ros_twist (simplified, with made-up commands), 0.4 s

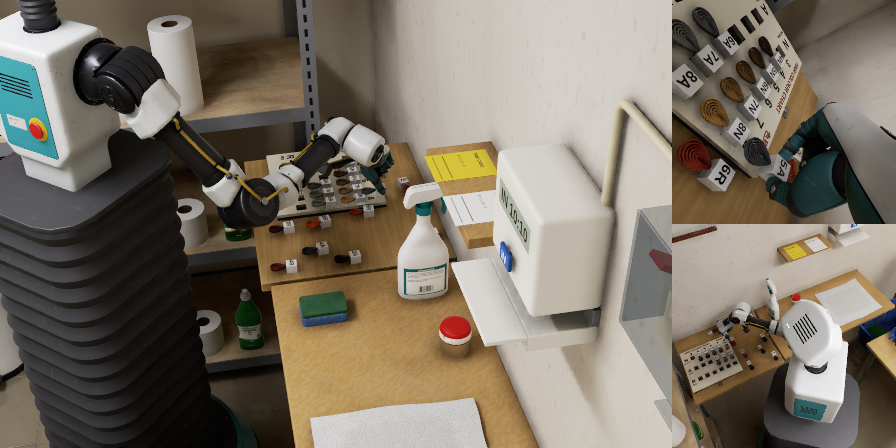R 525 -402 884, 26 -23 -94, 75 66 5, 7, tips 15 32 124, 15 64 125, 6 44 67, -10 40 60, -21 40 54. Base. Camera -1058 -1338 2092, 67 46 -58, 53 -85 -5

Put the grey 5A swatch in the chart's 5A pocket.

twist: {linear: {x: 0.042, y: 0.239, z: 0.001}, angular: {x: 0.00, y: 0.00, z: 0.02}}
gripper: {position: 0.000}
thumb: {thumb_x: 0.000, thumb_y: 0.000, thumb_z: 0.000}
index: {index_x: 0.000, index_y: 0.000, index_z: 0.000}
middle: {middle_x: 0.000, middle_y: 0.000, middle_z: -0.008}
ring: {ring_x: 0.000, ring_y: 0.002, ring_z: -0.004}
little: {little_x: -0.001, little_y: 0.002, little_z: -0.006}
cmd_vel: {linear: {x: 0.000, y: 0.000}, angular: {z: 0.000}}
